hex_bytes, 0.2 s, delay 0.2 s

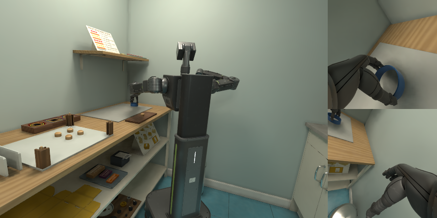R 271 180 1675, 0 100 0, -40 0 92, 81, tips 13 -10 103, 18 89 104, 3 90 105, -11 90 102, -24 88 86. L -285 348 1787, -1 100 1, 76 1 -65, 74, tips 12 5 104, 20 -81 105, 5 -82 105, -8 -34 51, -18 -33 46. Base. Camera 406, 1 22 98, 100 -6 0

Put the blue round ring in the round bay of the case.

8008008008008008000008008008008008008008008008008008008008008008007FE8027BD8008008004588008008008008008008008008008008017F47FE7F37ED800800800
